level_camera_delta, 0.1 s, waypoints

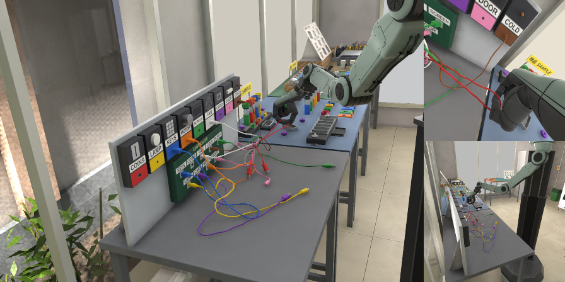R 272 591 1640, 0 100 -1, -79 0 61, 0, tips 20 50 129, 26 61 130, 8 54 76, -13 52 68. Base. Camera 1550, -3 36 93, 100 8 0

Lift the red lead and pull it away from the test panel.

R512483518500502500500t506524484i505478483m500500500r500500500 B500500500
